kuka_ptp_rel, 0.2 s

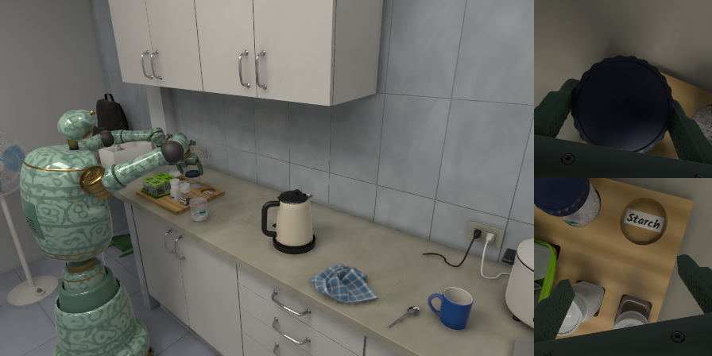R joints 127 39 -114 102 -104 70 14, 576 -153 168, 37 20 -91, 48 -88 1, 103. L joints 105 25 -92 78 -137 95 35, 664 150 132, 43 6 -90, 16 -99 1, 85. Torso joints 278. Base. Camera -429 -1645 818, 68 64 -37, 68 -74 -3

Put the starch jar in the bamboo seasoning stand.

R: PTP_REL {A1 2.25, A2 8.09, A3 -0.76, A4 4.61, A5 1.76, A6 1.57, A7 -9.55}
R: GRIP(104.4)
L: PTP_REL {A1 0.80, A2 -7.47, A3 -0.99, A4 -6.26, A5 -1.61, A6 3.86, A7 6.12}
L: GRIP(75.4)
